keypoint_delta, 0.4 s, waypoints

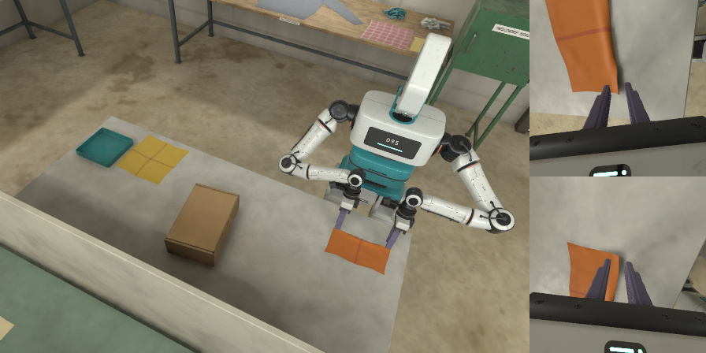R 422 1287 855, -10 97 -24, 37 26 89, 28. L 631 1287 767, -10 97 -23, 38 26 89, 28. Base. Camera 1327, 5 75 65, 100 -7 0

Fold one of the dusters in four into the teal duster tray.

R499496496501501503500500504 L499496499502500504501501504 B500500500
